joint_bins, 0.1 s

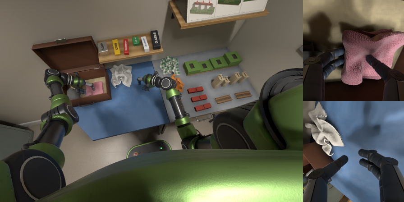R joints -5 -6 107 56 -51 122, 545 -59 101, 36 39 -85, -57 -63 -53, 22, tips 0 -20 145, 12 19 147, -12 19 147. L joints 22 39 42 47 -100 69, 638 329 32, 0 -19 -98, 0 -98 19, 45, tips 0 35 146, 12 -27 147, -12 -27 147. Torso joints 656. Base. Camera 92 -13 839, 40 -10 -91, -24 -97 0

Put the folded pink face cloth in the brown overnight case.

128 128 128 128 128 128 44 128 128 128 128 128 128 128 128 128 128 128 128 128 128 128 87 128 125 128 128 131 128 128 131 128 128 128 128 128
